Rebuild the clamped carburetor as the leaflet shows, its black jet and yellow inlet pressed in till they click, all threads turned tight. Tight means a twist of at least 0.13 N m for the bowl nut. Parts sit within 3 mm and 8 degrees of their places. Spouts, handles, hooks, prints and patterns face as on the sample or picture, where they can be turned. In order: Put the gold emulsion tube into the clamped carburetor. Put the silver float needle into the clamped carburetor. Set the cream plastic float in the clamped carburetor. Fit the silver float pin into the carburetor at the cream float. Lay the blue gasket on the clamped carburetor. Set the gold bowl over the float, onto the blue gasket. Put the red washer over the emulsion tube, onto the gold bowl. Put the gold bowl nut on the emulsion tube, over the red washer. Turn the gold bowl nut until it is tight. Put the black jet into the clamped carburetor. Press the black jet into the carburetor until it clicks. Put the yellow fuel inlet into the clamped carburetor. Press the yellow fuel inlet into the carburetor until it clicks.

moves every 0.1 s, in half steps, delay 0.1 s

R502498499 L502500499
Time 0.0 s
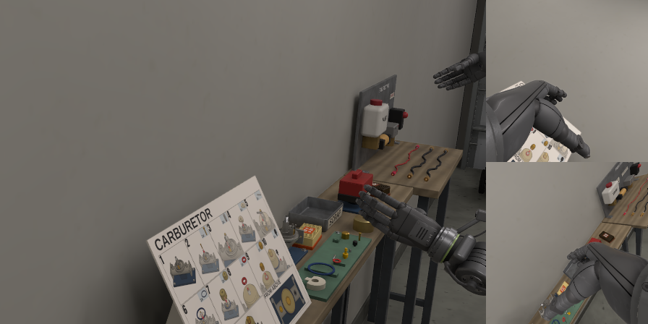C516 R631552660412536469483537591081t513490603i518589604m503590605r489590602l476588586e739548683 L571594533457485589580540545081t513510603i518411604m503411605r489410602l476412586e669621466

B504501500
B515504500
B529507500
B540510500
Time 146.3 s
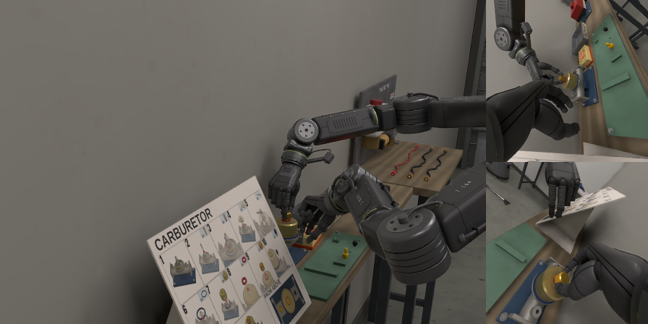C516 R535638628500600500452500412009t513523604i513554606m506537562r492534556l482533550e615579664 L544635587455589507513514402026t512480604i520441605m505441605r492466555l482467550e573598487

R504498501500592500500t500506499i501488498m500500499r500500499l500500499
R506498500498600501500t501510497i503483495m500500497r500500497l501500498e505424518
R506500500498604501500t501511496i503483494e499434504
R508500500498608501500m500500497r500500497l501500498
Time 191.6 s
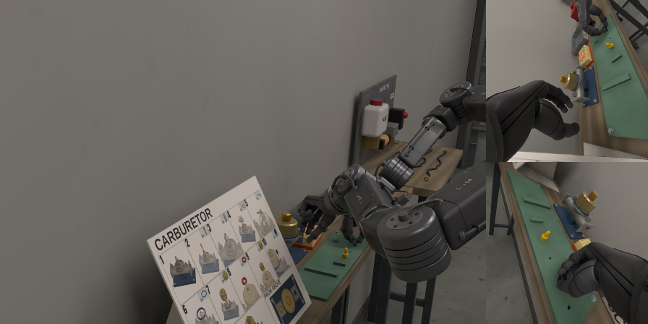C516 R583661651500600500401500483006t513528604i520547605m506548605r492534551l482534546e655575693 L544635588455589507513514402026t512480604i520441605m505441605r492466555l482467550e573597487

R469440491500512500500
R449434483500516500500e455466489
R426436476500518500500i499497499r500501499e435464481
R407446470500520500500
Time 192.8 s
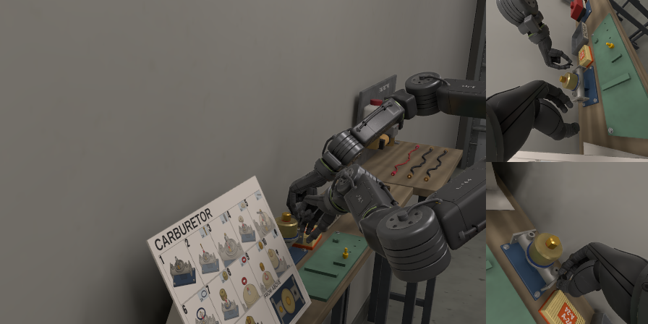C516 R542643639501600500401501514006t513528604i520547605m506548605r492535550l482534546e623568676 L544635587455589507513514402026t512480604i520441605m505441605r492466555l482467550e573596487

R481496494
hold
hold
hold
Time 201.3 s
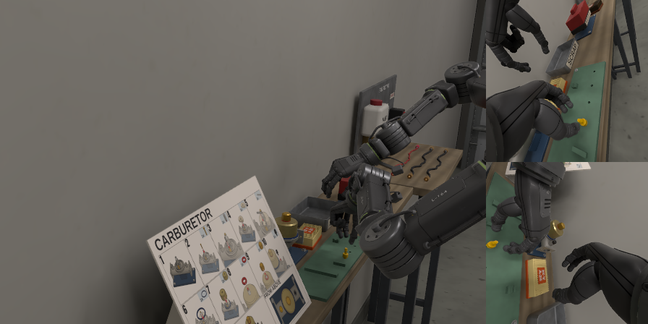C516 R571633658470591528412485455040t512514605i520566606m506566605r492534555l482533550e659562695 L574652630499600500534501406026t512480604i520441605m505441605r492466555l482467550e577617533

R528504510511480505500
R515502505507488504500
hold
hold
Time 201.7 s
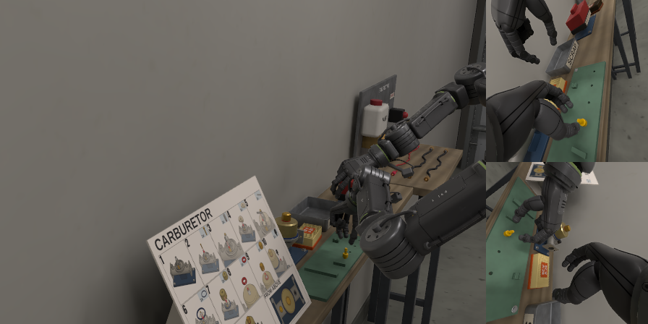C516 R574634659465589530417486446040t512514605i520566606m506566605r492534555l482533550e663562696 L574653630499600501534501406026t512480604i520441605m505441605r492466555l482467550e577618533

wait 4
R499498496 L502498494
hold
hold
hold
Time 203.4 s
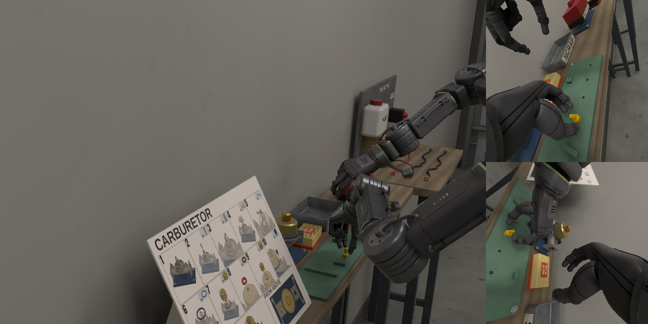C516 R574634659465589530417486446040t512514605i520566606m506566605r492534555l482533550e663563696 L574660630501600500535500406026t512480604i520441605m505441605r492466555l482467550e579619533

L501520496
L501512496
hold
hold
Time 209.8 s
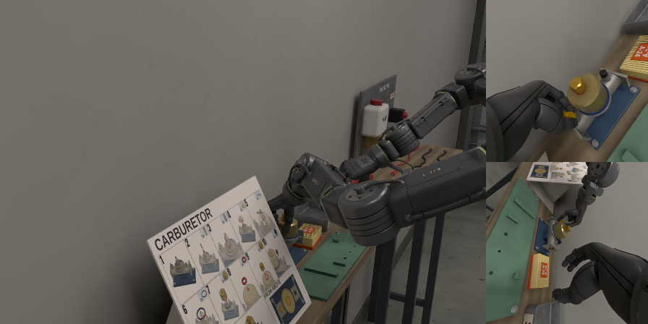C516 R574634659465589530417486446040t512514605i520566606m506566605r492534555l482533550e663563696 L530647617502600498576497436008t513472605i520451605m505453606r492465550l482466545e564600528

Lt500495498i500502499m500502499
Lt500498500i500501500m500501500
Lt500501500i500499500m500499500
Lt500501500i500499500
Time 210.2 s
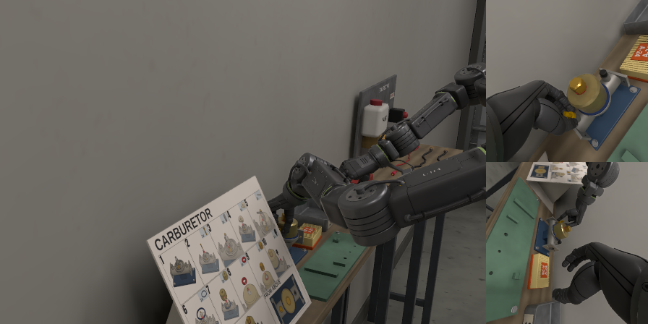C516 R574634659465589530417486446040t512514605i520566606m506566605r492534555l482533550e663563696 L530647617502600498576497436009t513473605i520451605m505452606r492465550l482466545e564600528

Lt500502500i500498500m500498500
Lt500503500i500497500m500497500
L501498496t500504500i500495500m500494500r500500501l500500501
Lt500502500r500500502l500501503
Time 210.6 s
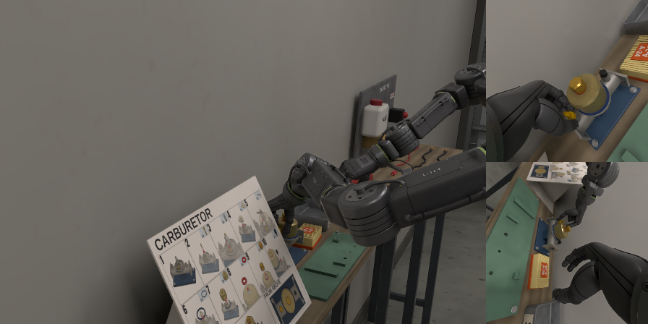C516 R574634659465589530417486446040t512514605i520566606m506566605r492534555l482533550e663563696 L530647617502600498576497436014t513475605i520448605m505449606r492465550l482466545e564600528

Lt500501500
Lr500500502l500500503
hold
Lr500500502
Ll501500501
Lr500500502
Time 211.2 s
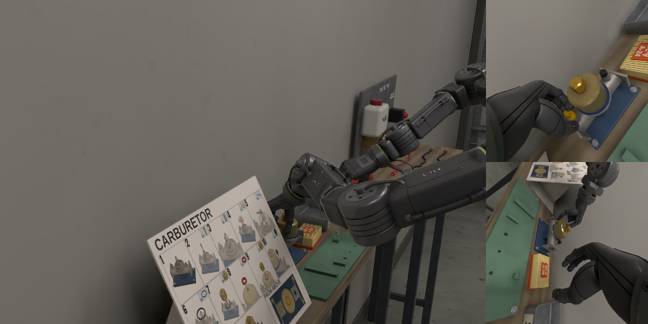C516 R574634659465589530417486446040t512514605i520566606m506566605r492534555l482533550e663563696 L530647616502600498576497436020t513477605i520445605m505445606r492465553l482467549e564600528

L502496499
L502488499
L502478499r500501501
L501468498501500502500
L499462498503500503500
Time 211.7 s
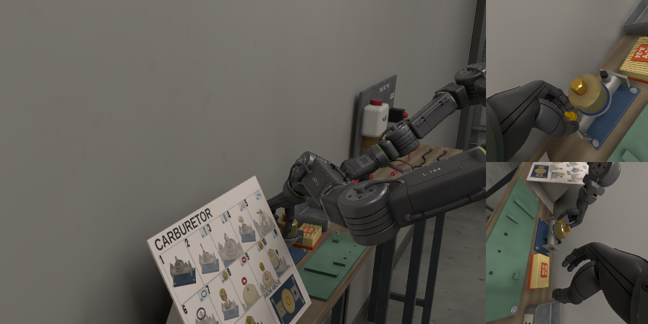C516 R574634659465589530417486446040t512514605i520566606m506566605r492534555l482533550e663563696 L530646617502600498576497436020t513477605i520445605m505445606r492466555l482467550e564599528

L495464503
L489470507
L486482513502500501500
L486492513
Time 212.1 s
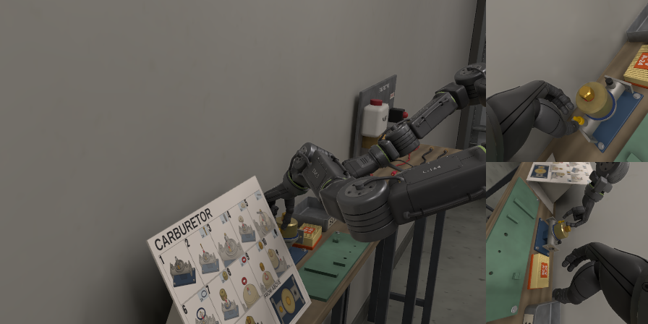C516 R574634659465589530417486446040t512514605i520566606m506566605r492534555l482533550e663563696 L529640617501600500576499436020t513477605i520445605m505445606r492466555l482467550e563597528

L489500509
L494506505
L498512501
L501514498
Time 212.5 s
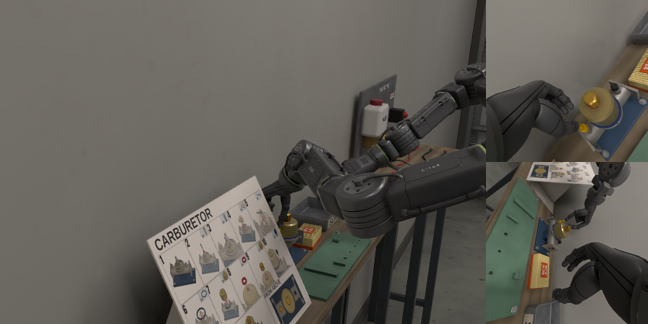C516 R574634659465589530417486446040t512514605i520566606m506566605r492534555l482533550e663563696 L527640619501600500576499436020t513477605i520445605m505445606r492466555l482467550e563597530

L501516498
L501520496
L501524496
L501528496
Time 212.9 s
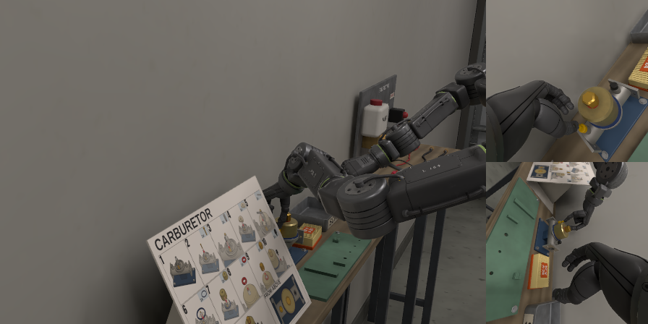C516 R575633659465589530417486446040t512514605i520566606m506566605r492534555l482533550e663563696 L527641620501600500576500436019t512477604i520445605m505445606r492466555l482467550e563598530

L499532498
L499534498
hold
Lt502502501
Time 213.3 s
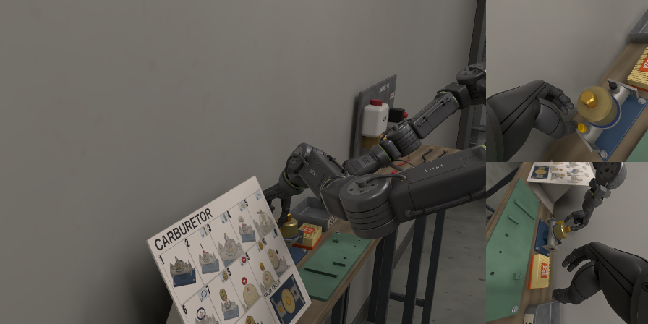C516 R575633659465588530417486446040t512514605i520566606m506566605r492534555l482533550e663563696 L527642619501600500576499436018t511476604i520445605m505445606r492466555l482467550e563598531

hold
Lt503503502
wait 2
L497528497t504503502
L497522497
L499510498t504504502e498498493
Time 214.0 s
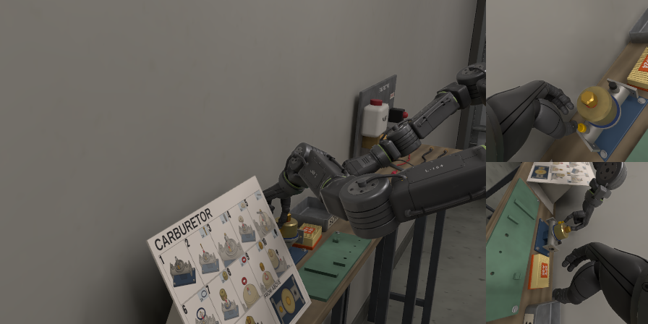C516 R575633659465588530417486446040t512514605i520566606m506566605r492534555l482533550e663563696 L527641619501600500576499435019t512476604i520445605m505445606r492466555l482467550e563598531

L499494496501502504500
L504478493500506506500
L510460486499512510500t503506501i500497500m500497499
L521448473497520516500t500509500i500491500m500491499
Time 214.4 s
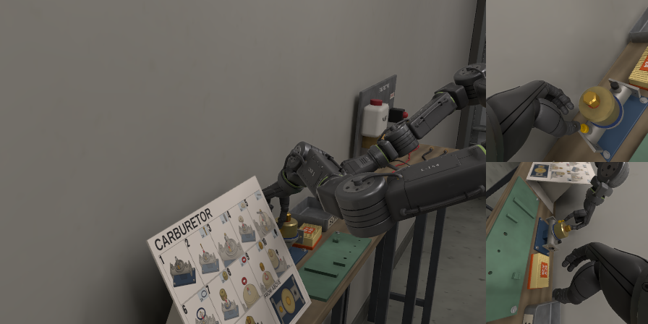C516 R574634659465589530417486446040t512514605i520566606m506566605r492534555l482533550e663563696 L526639619499600499575500433023t515480606i520444605m505444605r492466555l482467550e562596529

R506496495500500500500 L529452457496528520500t498511499i500487500m500486500
L536466442495534524500t498514499i500484500m500484500
L539480432495536524500t498511499i500488500m500488500
L543494425495538524500
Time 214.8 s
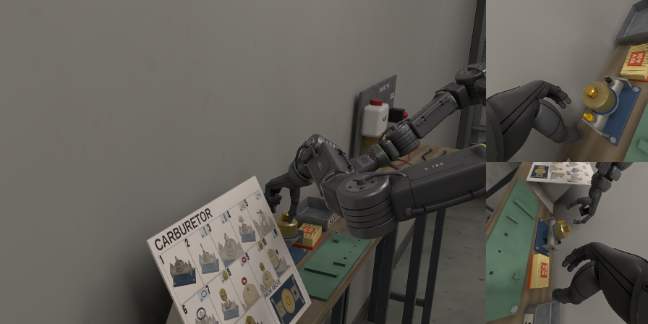C516 R574633659465589530417486446040t512514605i520566606m506566605r492534555l482533550e663563696 L531633611486599498562508422055t513495605i520427605m505427605r492466555l482467550e561594518

L546504422495538524500
L546508422495538526500
L545508424495538526500
L542508429495538526500
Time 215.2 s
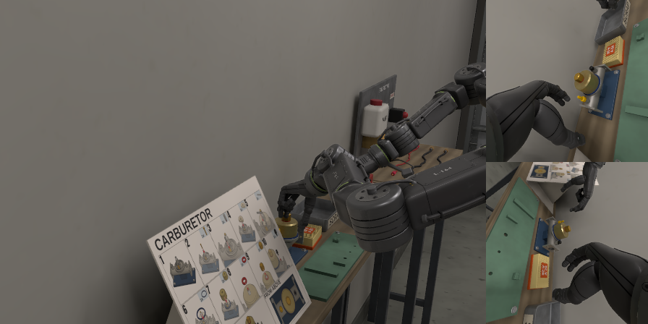C516 R574634659465589530417486446040t512514605i520566606m506566605r492534555l482533550e663563696 L537633600473596500545512411060t513497604i520425605m505424605r492466555l482467550e563593506

L538508436493538525500e523478421
L533508445493536523500
L528506456494532519500
L520506468495524515500
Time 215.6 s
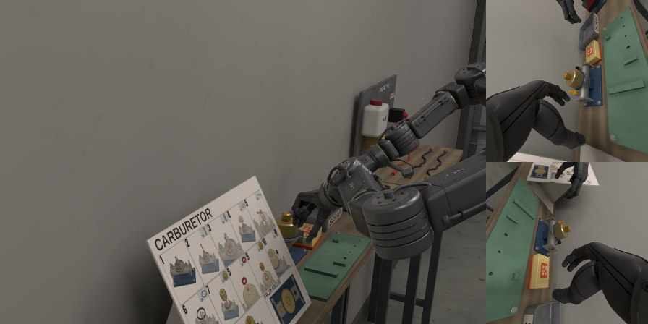C516 R574633659465589530417486446040t512514605i520566606m506566605r492534555l482533550e663562696 L542634590460592504523514404060t512497604i520425605m505424605r492466555l482467550e567591492

L512504481497518510500
L507502490498510506500
hold
hold
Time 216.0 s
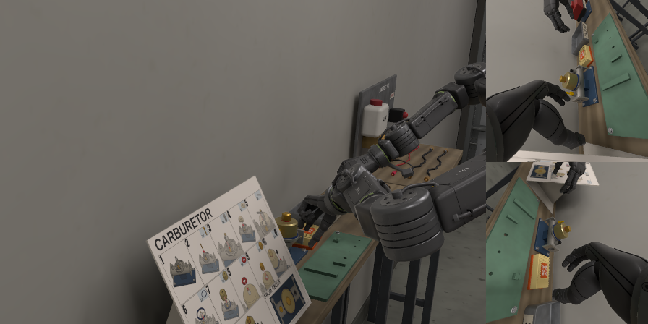C516 R574634659465589530417486446040t512514605i520566606m506566605r492534555l482533550e663562696 L544635587455589507513514402060t512497604i520425605m505424605r492466555l482467550e569589487

hold
hold
hold
hold
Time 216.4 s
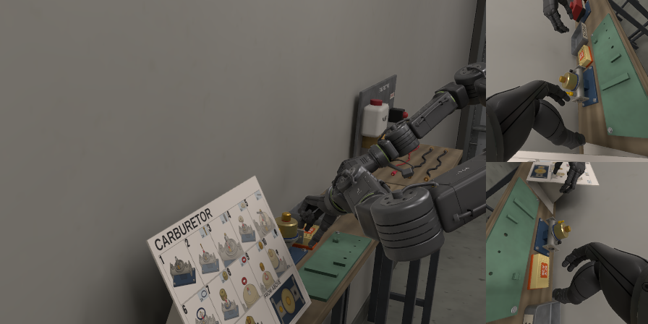C516 R574634659465589530417486446040t512514605i520566606m506566605r492534555l482533550e663562696 L544635587455589507512514402060t512497604i520425605m505424605r492466555l482467550e569589487

hold
hold
hold
hold
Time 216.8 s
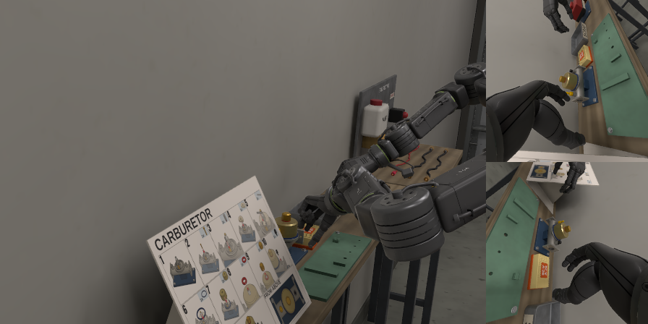C516 R574634659465589530417486446040t512514605i520566606m506566605r492534555l482533550e663562696 L544635587455589507512514402060t512497604i520425605m505424605r492466555l482467550e569589487

done
